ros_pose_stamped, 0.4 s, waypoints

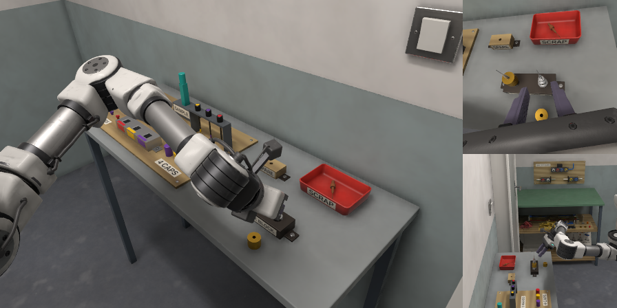R 688 -179 93, 64 16 -75, 24 -97 -1, 37. Base. Camera 314 -517 566, 53 63 -57, 74 -67 -5
pose: {position: {x: 0.6877, y: -0.1787, z: 0.0934}, orientation: {x: -0.929, y: -0.111, z: -0.349, w: 0.046}}
gripper: {position: 0.0374}
base: {forward: 0.0000, left: 0.0000, turn_left: 0.000}

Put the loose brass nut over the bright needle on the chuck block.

pose: {position: {x: 0.6599, y: -0.1745, z: 0.0835}, orientation: {x: -0.991, y: -0.095, z: -0.090, w: 0.014}}
gripper: {position: 0.0436}
base: {forward: 0.0001, left: 0.0000, turn_left: 0.000}
